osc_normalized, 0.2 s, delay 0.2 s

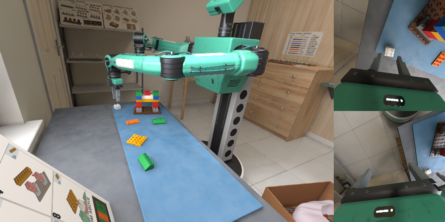R 464 -320 192, 0 -1 -100, 18 98 -1, 110. L 657 -134 74, 0 1 -100, -22 98 1, 44. Base. Camera 776 788 401, -40 -82 -40, -91 42 6

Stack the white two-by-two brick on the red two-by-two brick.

[0.000, 0.000, 0.000, 0.000, 0.000, 0.000, -1.00, -0.002, -0.003, -0.115, 0.000, 0.000, 0.000, 0.19, 0.000, 0.000, 0.000]
